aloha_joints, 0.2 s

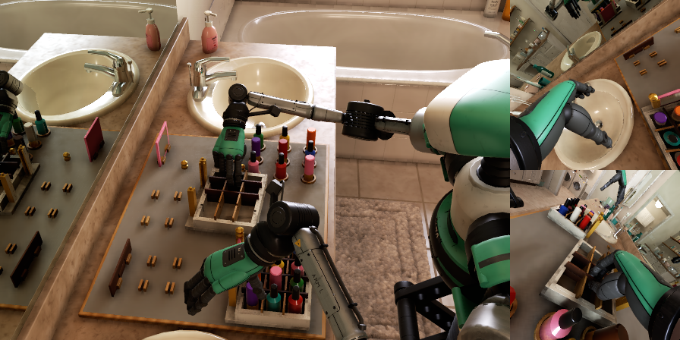R joints 67 41 -36 55 107 -95 -82, 579 -269 60, 0 30 -95, 2 95 30, 0, tips 16 41 123, 24 53 125, 6 53 125, -10 43 56, -22 42 51. L joints 103 59 -74 118 66 -92 65, 517 200 206, 0 0 -100, -98 -17 0, 96, tips 15 12 123, 21 -106 124, 4 -106 125, -13 -107 122, -28 -104 102. Torso joints 210. Base. Camera 393 776 972, 10 -76 -64, -99 -12 -1
[1.798, 1.026, -1.285, 2.056, 1.152, -1.602, 1.139, 1.00, 0.015, 0.012, 0.123, 0.021, -0.106, 0.124, 0.004, -0.106, 0.125, -0.013, -0.107, 0.122, -0.028, -0.104, 0.102, 1.168, 0.719, -0.630, 0.966, 1.870, -1.660, -1.430, 0.00, 0.016, 0.041, 0.123, 0.024, 0.053, 0.125, 0.006, 0.053, 0.125, -0.010, 0.043, 0.056, -0.022, 0.042, 0.051, 0.210, 0.000, 0.000, 0.000]

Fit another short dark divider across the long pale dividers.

[1.798, 1.024, -1.285, 2.055, 1.152, -1.603, 1.139, 1.00, 0.015, 0.012, 0.123, 0.021, -0.106, 0.124, 0.004, -0.106, 0.125, -0.013, -0.107, 0.122, -0.028, -0.104, 0.102, 1.172, 0.712, -0.633, 0.947, 1.865, -1.663, -1.440, 0.00, 0.021, 0.082, 0.096, 0.017, 0.029, 0.111, 0.004, 0.030, 0.110, -0.010, 0.042, 0.056, -0.022, 0.042, 0.051, 0.210, 0.000, 0.000, 0.000]
